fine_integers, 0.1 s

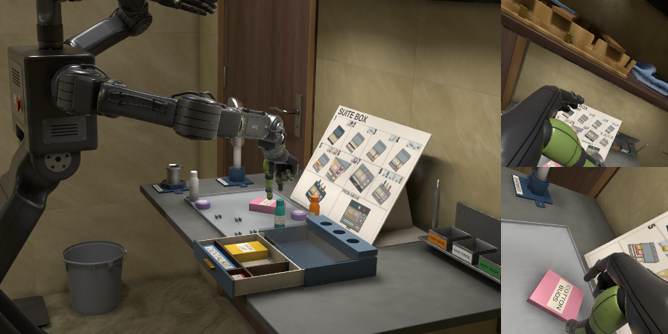R 544 -250 62, 1 1 -100, 77 64 2, 42, tips 15 8 124, 15 86 126, 6 43 74, -10 40 66, -22 40 59. L 369 -123 549, 29 -87 -39, -95 -31 -2, 96, tips 15 12 123, 21 -106 124, 4 -106 125, -13 -107 122, -28 -104 102. Camera -328 -1829 598, 44 86 -25, 89 -45 2
54396,-25049,6244,13281,28423,241,4169,1472,790,12434,1476,8591,12566,645,4327,7433,-999,4021,6574,-2185,3951,5919,36913,-12273,54946,17669,-13066,11893,9600,1502,1195,12310,2112,-10563,12425,399,-10616,12531,-1257,-10692,12153,-2815,-10436,10223

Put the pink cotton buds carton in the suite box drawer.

54374,-25120,4745,13279,28434,223,4657,1472,397,12434,1476,8886,12566,567,4315,7385,-1003,4047,6489,-2169,3952,5930,36931,-12261,54936,17659,-13064,11905,9600,1500,1195,12310,2112,-10563,12425,399,-10616,12531,-1258,-10692,12153,-2816,-10435,10223
